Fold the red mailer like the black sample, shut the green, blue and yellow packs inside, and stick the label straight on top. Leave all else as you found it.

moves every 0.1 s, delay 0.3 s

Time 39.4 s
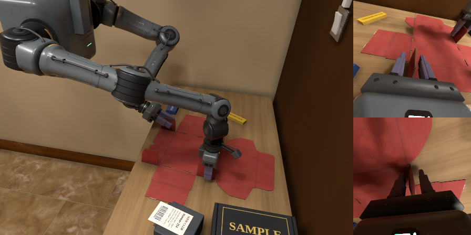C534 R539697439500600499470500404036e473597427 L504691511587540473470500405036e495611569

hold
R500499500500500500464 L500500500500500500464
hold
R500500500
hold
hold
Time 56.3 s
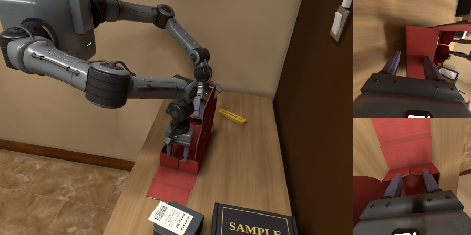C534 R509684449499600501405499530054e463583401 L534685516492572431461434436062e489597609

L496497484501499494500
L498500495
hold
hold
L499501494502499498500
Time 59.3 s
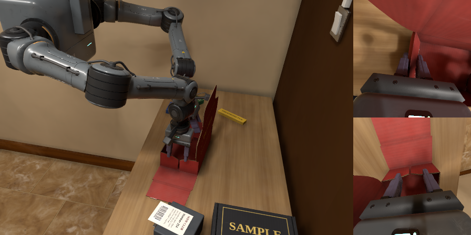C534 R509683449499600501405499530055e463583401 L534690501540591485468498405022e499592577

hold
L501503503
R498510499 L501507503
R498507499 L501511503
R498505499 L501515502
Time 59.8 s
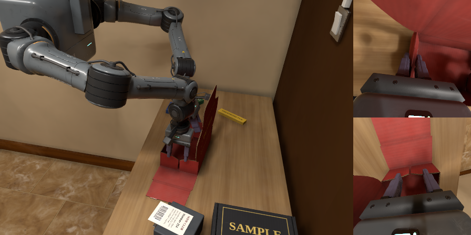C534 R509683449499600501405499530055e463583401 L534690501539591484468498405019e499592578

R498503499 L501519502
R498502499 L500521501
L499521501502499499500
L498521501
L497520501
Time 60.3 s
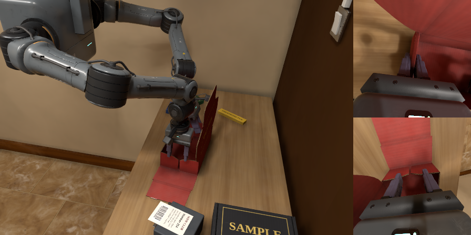C534 R509683449499600501405499530053e463583401 L535693502540591485468498405016e499593578

L497520501
L497521500
L497520500
hold
R497503500
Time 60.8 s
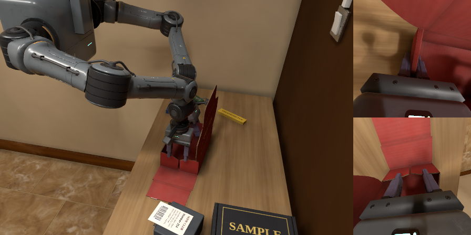C534 R509683449500600501405500530053e463583401 L535697502539591488470500405014e499596576

hold
L498517499
L498518499
L498519499
hold
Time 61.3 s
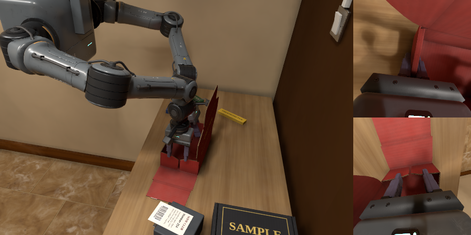C534 R509683449500600500405500530054e463583401 L535698502538592488470500405014e499597575

hold
L498520499
L498521499
hold
hold
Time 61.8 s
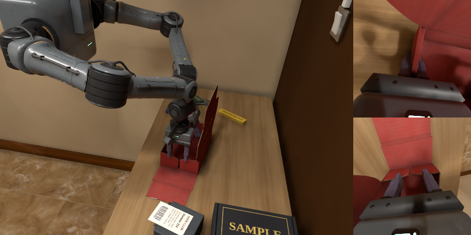C534 R510683449500600500405500530054e463583401 L535698502537592488470500405014e499597575

R497502499 L499513499
L499505499
R497501499 L499497499
L499491498
L499496498
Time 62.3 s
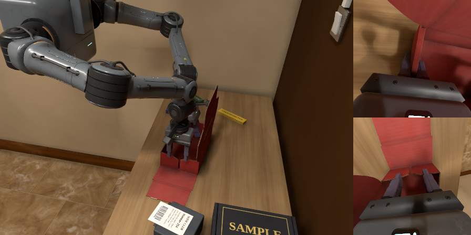C534 R509683449500600501405500530054e463583401 L535698502537592488470500405014e499597575

L500505498
L500511499
L500513499
L499518500
L499521500
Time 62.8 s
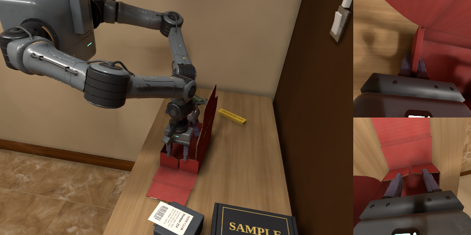C534 R509683448501600500405501530053e462583400 L535697502538592487469500405014e499596576

L499522500
L499520500
hold
hold
R492490494500493500508 L500515500
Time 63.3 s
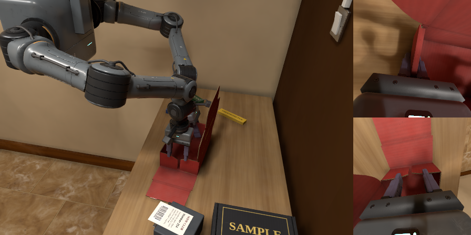C534 R509683449501600500405500530054e463583400 L535698502537592488469500405014e499597575

R486480489500485500500 L500510500
R487482485499478500500 L500506500
R491492484499473500500 L500502501
R493497484500471501500 L503502509
R493497484500471501500 L507503518e499497517
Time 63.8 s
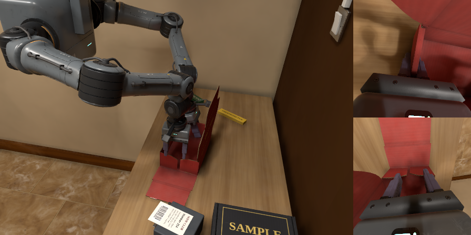C534 R506678445501600500401500515061e460580397 L534698502536592488469500405014e499597575

R494498485500471500500 L510504524e499495520
R494498486500470500500 L509505525
R494498484500470500500e491490492 L508505525
R494499484500471500500e490490491 L508505524
R493504484500471500500e490494491 L509505524
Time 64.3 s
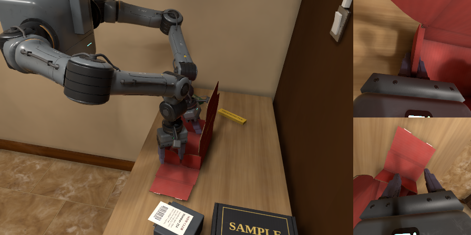C534 R503675436500600500408500460061e455575391 L537698509539591487469499405014e499595580

R493510484500471500500 L508505523
R494521483500474500500 L505505516
R495531483500478500500
R495537484500480500500 L501509503
R496535486500483500500e499521498 L501513502
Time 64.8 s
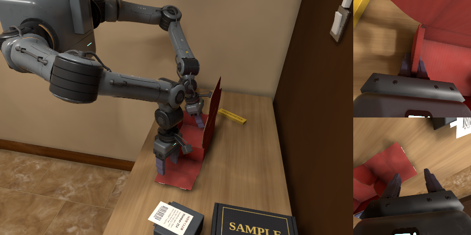C534 R500678427500600500443500418061e450572387 L540698520538591487470499405014e497593590

R497521492500490500500e497518497 L500513502
R498507498e498507498
hold
L500511503
hold
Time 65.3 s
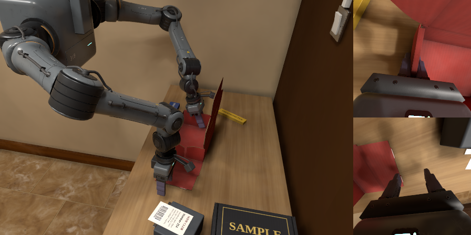C534 R498693420500600500469500405061e449580385 L541698520536592488470500405014e497594590

hold
R500515498
R501527496500499500500e501522502
R499523497e500521501
R499512499e500510501
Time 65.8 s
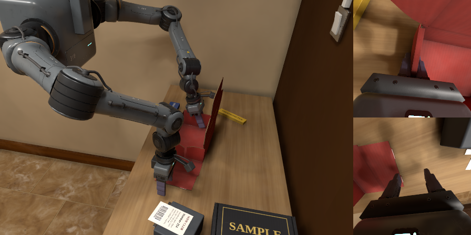C534 R499693420500600500469500405061e449580385 L541698520536592488470499405014e497594590

R501505505
R502503509
R502502510
R501499508
R501493507
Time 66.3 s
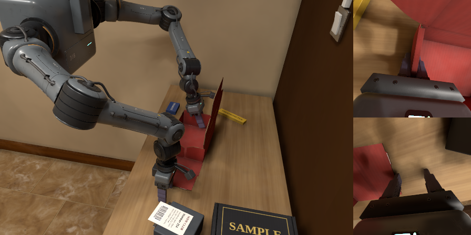C534 R499701419500600500469500405059e450587386 L541698520537592488470500405014e497593590

R502487509502500499500
R503484512508500497500
R504483516514500495500
R506484520518500494500
R507488525518500493500
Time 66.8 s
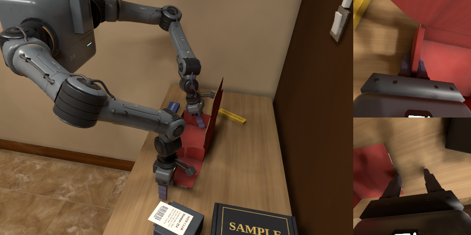C534 R500697421500600501469501405059e450586386 L541698521537592488470500405014e497593590

R509496531514500494500
R511504536510500496500
R510503531508500495500
R510499525509500492500
R512493528513499487500
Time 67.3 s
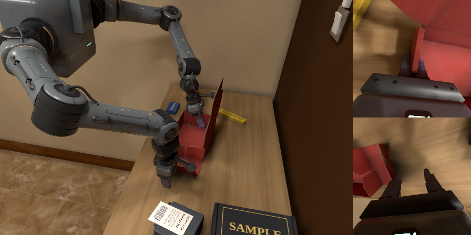C534 R503692432509596527471529409061e441586379 L541698521537592488469500405014e497593590

R515489531516498483500
R513490524516498483500
R515490523515497483500e488511495
R517489526510497483500
R518489527505498485500
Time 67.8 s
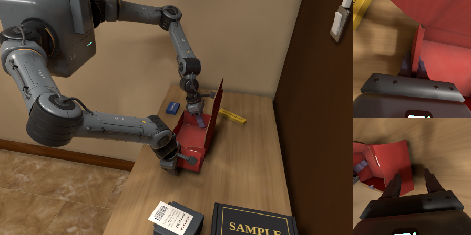C534 R509689446526584548480553418061e437592377 L541698521537592488470500405014e497594590

R517491528500500488500
R515492527495502490500
R513495529491503494500
R512498527488504497500
R509501521486505500500
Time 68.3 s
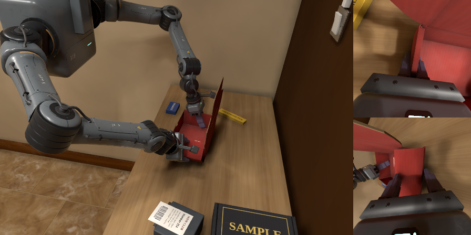C534 R519683460544568558499565424062e436597377 L541698521537592488470500405014e497594590

R505505513484507504500
R502507506482509506500e534489528
R500508503481509507500e536488534
R499510502481509507500
R499512500481509507500
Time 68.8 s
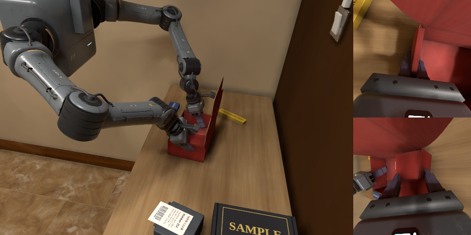C534 R524683471550580534492543410062e450597387 L541698521537592488470500405014e497594590

R498513499481509507500
R497511498482509507500
R497507498489506504500
R497504498496503502500
R497503499
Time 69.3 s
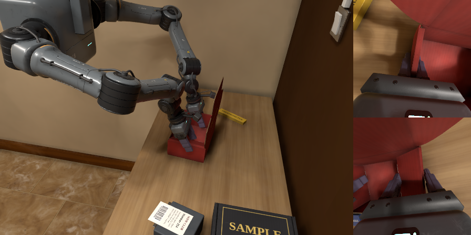C534 R524687472543590495473507404062e467593410 L541698521537592488470500405014e497594590

hold
R498502499500500500460
R497504496500500499460
R497505491499500499460
R496505488499500499500
